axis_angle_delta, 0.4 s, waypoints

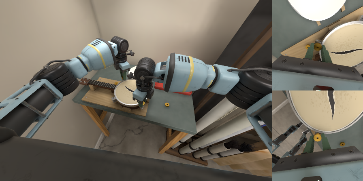R 450 17 81, 0 0 -100, 92 -39 0, 25. L 642 163 82, -1 1 -100, -77 -64 0, 25. Base. Camera 166 11 500, 65 9 -75, 14 -99 0

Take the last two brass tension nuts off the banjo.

right position: 0.3 -3.8 1.9; rotation: 0.02 -0.01 -1.00 21.5; gripper: 2.0
left position: 0.2 3.2 1.8; rotation: 0.00 0.01 -1.00 28.0; gripper: 2.0
base: 0.0 0.0 0.0
